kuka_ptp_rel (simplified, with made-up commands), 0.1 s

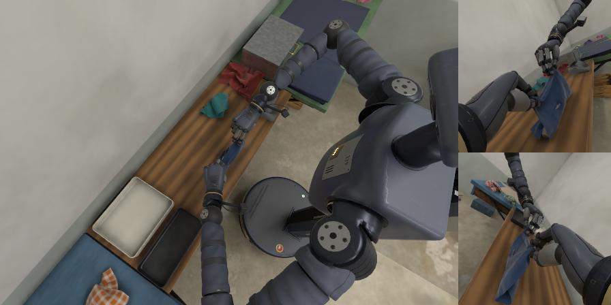R joints 81 47 -110 114 -39 10 107, 423 -6 128, 7 47 -88, 12 87 47, 0, tips 17 45 122, 25 56 126, 6 53 125, -10 43 56, -22 42 51. L joints 40 68 -78 117 6 12 61, 423 112 107, 17 -63 -76, -50 60 -62, 0, tips 12 -39 126, 17 -50 125, 6 -51 128, -10 -43 56, -22 -42 51. Torso joints 716. Base. Camera 311 347 876, 14 -35 -92, -85 -52 7

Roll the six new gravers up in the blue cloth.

R: GRIP(0.1)
L: GRIP(0.1)
